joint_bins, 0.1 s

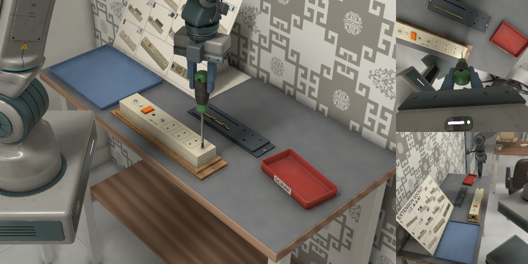R joints 15 15 44 119 -13 52 -30, 424 158 225, -1 -2 -100, 92 -40 0, 31. Torso joints 580. Base. Camera 435 -976 951, -1 80 -60, 100 1 -1

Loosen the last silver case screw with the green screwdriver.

136 131 138 128 124 129 87 50 128 128 128 128
